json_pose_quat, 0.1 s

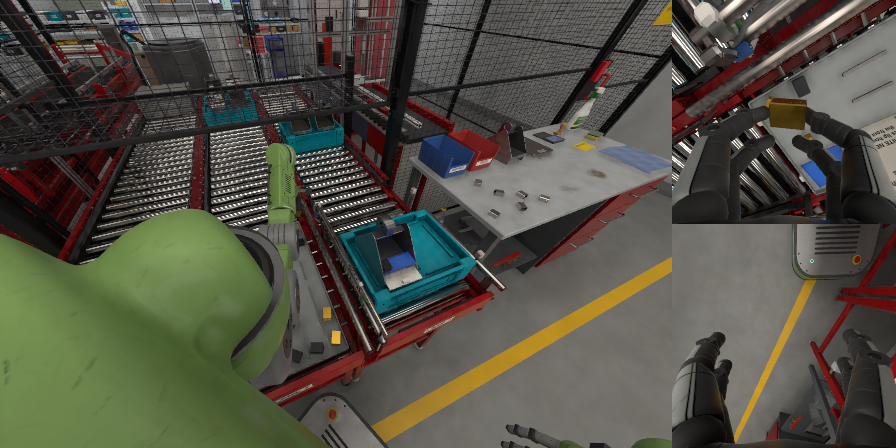R 355 -291 97, 0 0 -100, 0 100 0, 126, tips 18 -74 147, 18 74 147, -18 74 147, -18 -74 147. L 454 635 157, 2 1 -100, -84 -54 -2, 31, tips 18 24 146, 18 -23 146, -18 -18 145, -18 18 145. Base. Head 43 46. Camera 92 57 774, 51 47 -72, 68 -73 0
{"right": {"position": [0.355, -0.291, 0.097], "rotation": [0.001, 0.000, -1.000, 0.000], "gripper": 0.126, "thumb": [0.018, -0.074, 0.147], "index": [0.018, 0.074, 0.147], "middle": [-0.018, 0.074, 0.147], "ring": [-0.018, -0.074, 0.147]}, "left": {"position": [0.454, 0.635, 0.157], "rotation": [0.009, -0.878, 0.479, -0.004], "gripper": 0.031, "thumb": [0.018, 0.024, 0.146], "index": [0.018, -0.023, 0.146], "middle": [-0.018, -0.018, 0.145], "ring": [-0.018, 0.018, 0.145]}, "base": [0.000, 0.000, 0.000], "head": [0.750, 0.799]}

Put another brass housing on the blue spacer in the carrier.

{"right": {"position": [0.354, -0.291, 0.098]}, "left": {"position": [0.483, 0.609, 0.189], "rotation": [0.006, -0.796, 0.605, -0.004], "gripper": 0.017, "thumb": [0.018, 0.021, 0.145], "index": [0.018, -0.018, 0.145]}}
